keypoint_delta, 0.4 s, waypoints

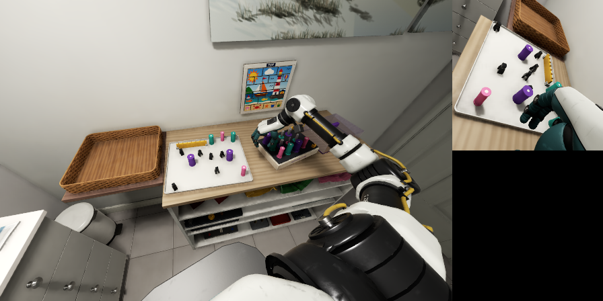R 168 497 510, 0 100 1, -99 0 16, 36, tips 15 21 124, 24 72 125, 6 73 125, -10 40 65, -22 39 59. Base. Head -29 46. Camera 641, 0 73 69, 100 0 0

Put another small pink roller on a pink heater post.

R416540432495500499504500497t500500500i500500500m501500500r500500500l500500500
